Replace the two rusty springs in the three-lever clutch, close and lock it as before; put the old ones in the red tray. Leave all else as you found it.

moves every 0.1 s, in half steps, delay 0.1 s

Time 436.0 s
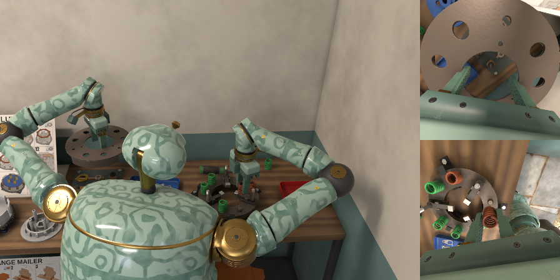C533 R532713502499600499548499412027e586666455 L404702546500600500444500583078e347666506

R611500569503424497500
R610496567503424497500
R610498567501424497500
R611500569501424497500
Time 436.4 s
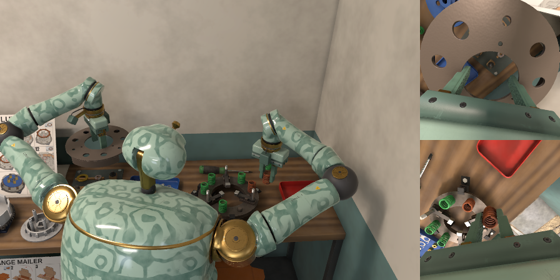C533 R555714516499600499586500449027e587665452 L404702546499600500444500583078e347666506

R608506568501426497500
R595528559502440499500
R581554549502456499500
R563580538503476497500
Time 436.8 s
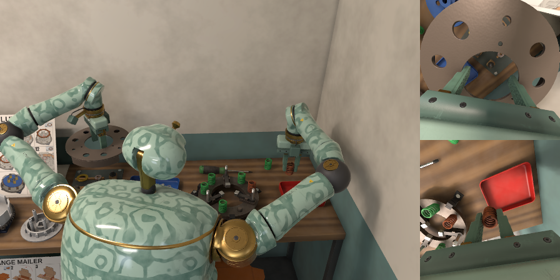C533 R576717530499600498600501496027e584665459 L404702546499600500444500583078e347666506

R542586526
R521558512
R507520502
R501500497
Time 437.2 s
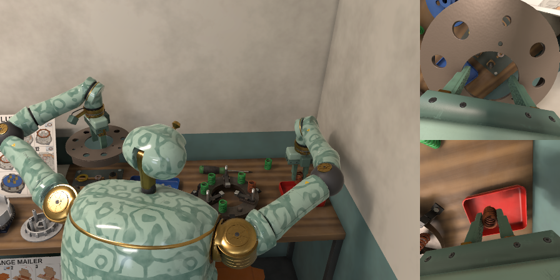C533 R586732537500600499600500507027e583673465 L404702546499600500444500583078e347667506

R499498498
hold
hold
hold
